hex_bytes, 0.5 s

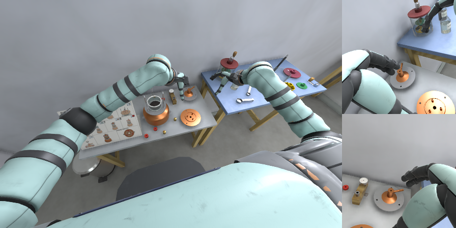R 223 415 444, -52 86 0, 0 0 100, 81, tips 13 -16 100, 18 95 101, 4 96 102. L 64 378 375, 39 91 -10, -25 0 -97, 81, tips 13 10 103, 20 -89 104, 6 -89 105. Base. Head -16 56. Camera 769, 0 84 54, 100 0 0

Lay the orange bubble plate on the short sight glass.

800800800800800800000800800800800800800800800800800800800800800800000800800800800800800800800800797874599800800
